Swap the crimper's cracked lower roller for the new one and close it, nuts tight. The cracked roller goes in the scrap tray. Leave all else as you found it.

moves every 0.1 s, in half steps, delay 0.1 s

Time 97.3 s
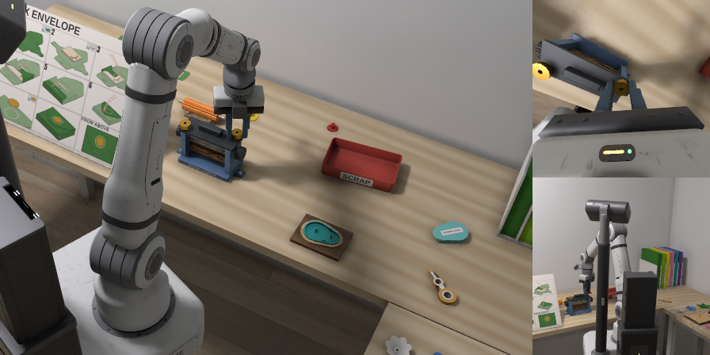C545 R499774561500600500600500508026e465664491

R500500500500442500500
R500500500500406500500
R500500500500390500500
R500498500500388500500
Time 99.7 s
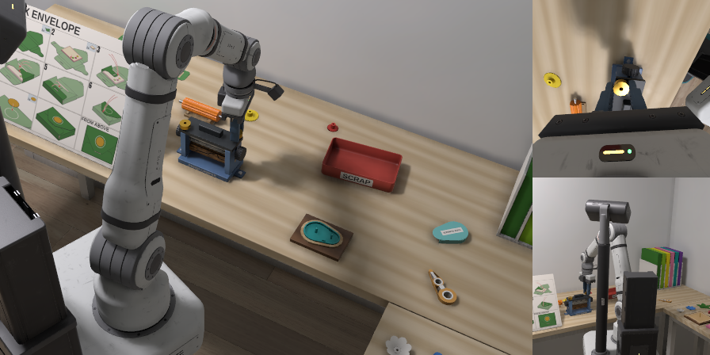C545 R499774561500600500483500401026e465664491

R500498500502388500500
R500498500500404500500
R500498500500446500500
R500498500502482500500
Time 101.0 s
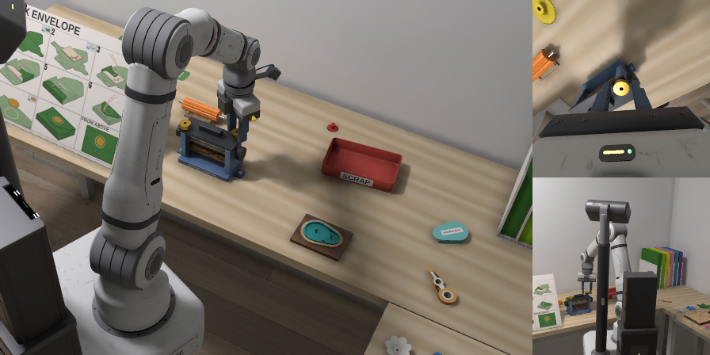C545 R499773561500600500551500414036e465663491

R500500498500610500500
R500500498500612500500
R500500500500612500500
R500500500500612502500
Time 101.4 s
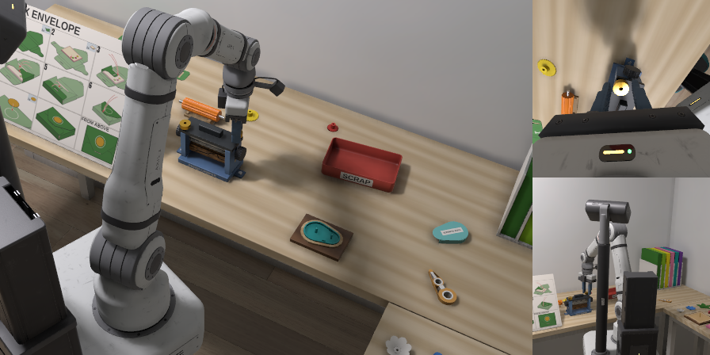C545 R499773561501600500481500402036e465663491

R500500500500612502500
R500500500500612500500
R500500500498612500500
R500500500498612500500
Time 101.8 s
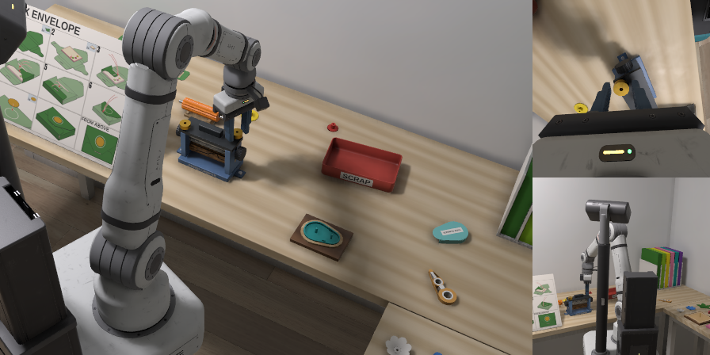C545 R499774561500600501417500445036e465663491

R500500500500612500500
R500498500500612500500
R500498500500612500500
R500500500500612500500
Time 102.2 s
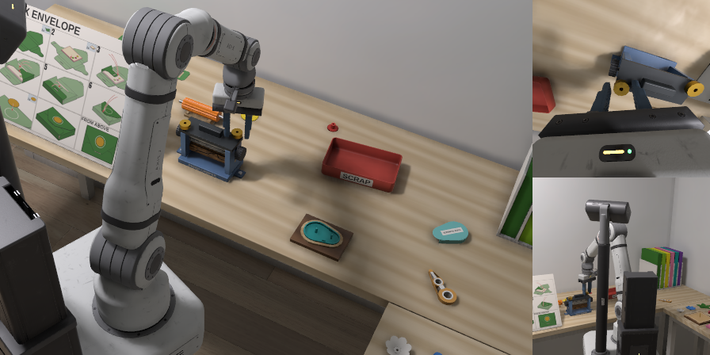C545 R499774561500600500402500521036e465664491

R500500500500612500500
R500500500500612500500
R500500500500612500500
R500500500500612500500
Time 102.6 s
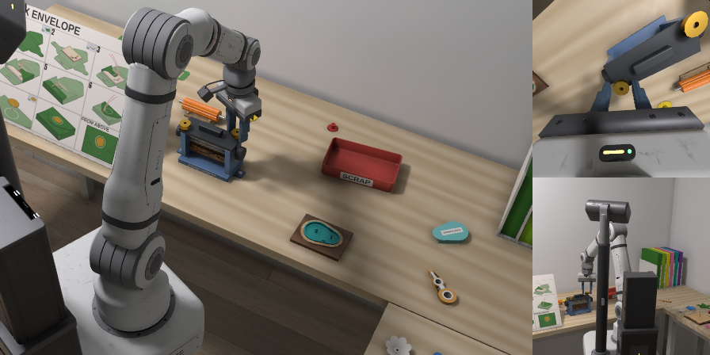C545 R499773561500600500447500585036e465664491

R500498498500612502500
R500498500500612500500
R500500500500612500500
R498500500500612500500
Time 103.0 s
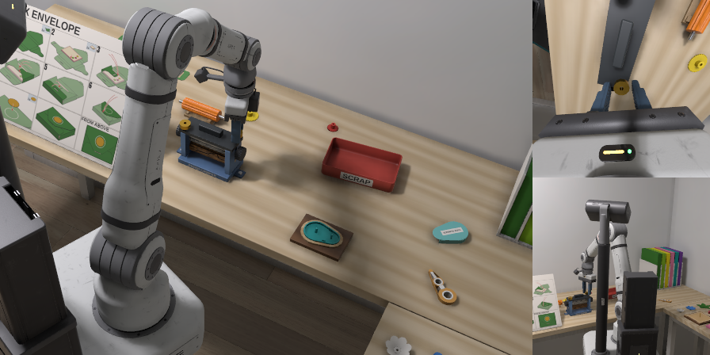C545 R499773561500600500524500597036e465664491

R500500500500612500500
R500500500500612500500
R500500500500612500500
R500500500500596500500
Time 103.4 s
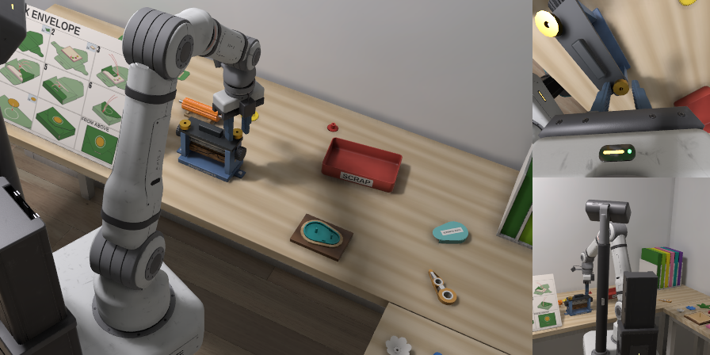C545 R499774561500600500586500550036e465664491

R500498500500554500500
R500500500500518500500
hold
hold
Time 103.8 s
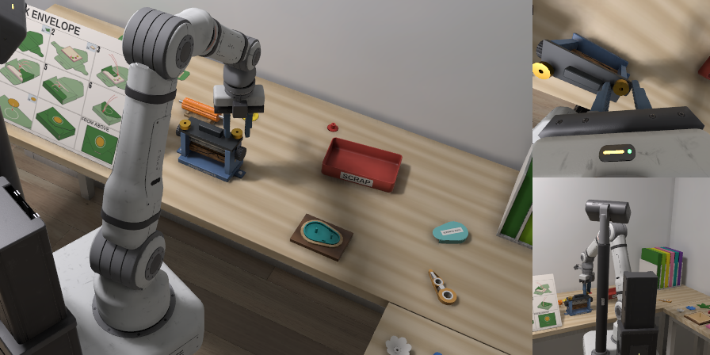C545 R499773561500600500600500508036e465664491

R500500500500500500477
hold
hold
hold
hold
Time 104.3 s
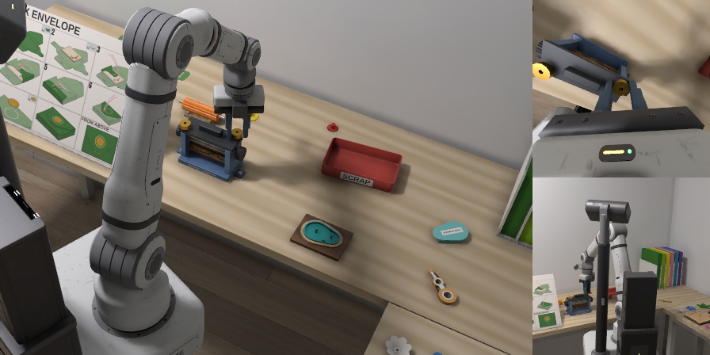C545 R499774561500600500600500508026e465664491

hold
R500498500500482500500
R500498500500442500500
R500498500500406500500
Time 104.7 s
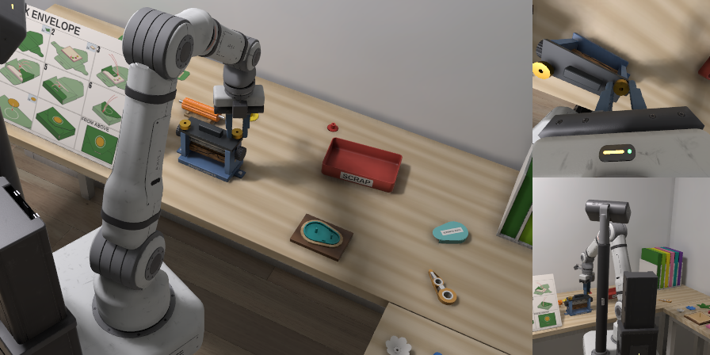C545 R499774561500600500599500512025e465664491

R500498500500390500500
R500498500502388500500
R500498500502388500500
R500498500500388500500
